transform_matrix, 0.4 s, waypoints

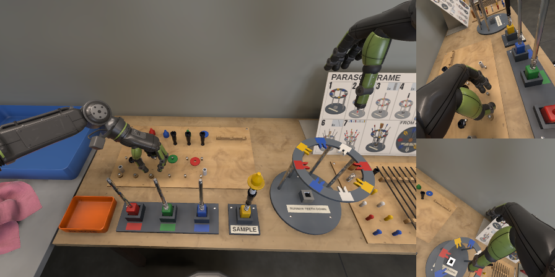R 422 -252 412, 0 0 -100, 100 0 0, 96, tips 15 -12 123, 21 106 124, 4 106 125, -13 107 122, -28 104 102. L 443 173 90, -26 -6 -96, -22 97 0, 27, tips 15 -26 125, 24 -68 125, 6 -68 125, -10 -40 66, -21 -39 59. Base. Head 0 49. Camera 101 0 619, 66 0 -75, 0 -100 0
right matrix: 0.001 1.000 -0.001 0.422 1.000 -0.001 0.000 -0.252 0.000 -0.001 -1.000 0.412; gripper: 0.096; thumb: 0.015 -0.012 0.123; index: 0.021 0.106 0.124; middle: 0.004 0.106 0.125; ring: -0.013 0.107 0.122; little: -0.028 0.104 0.102
left matrix: -0.938 -0.223 -0.264 0.443 -0.214 0.975 -0.061 0.173 0.271 0.000 -0.963 0.090; gripper: 0.027; thumb: 0.015 -0.026 0.125; index: 0.024 -0.068 0.125; middle: 0.006 -0.068 0.125; ring: -0.010 -0.040 0.066; little: -0.021 -0.039 0.059
base: 0.000 0.000 0.000
head: -0.001 0.850

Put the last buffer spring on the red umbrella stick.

right matrix: 0.001 1.000 -0.002 0.423 1.000 -0.001 0.000 -0.252 0.000 -0.002 -1.000 0.412
left matrix: -0.832 -0.552 -0.053 0.574 -0.551 0.834 -0.041 0.272 0.067 -0.005 -0.998 0.077; index: 0.024 -0.068 0.126; ring: -0.010 -0.040 0.065; little: -0.021 -0.039 0.060
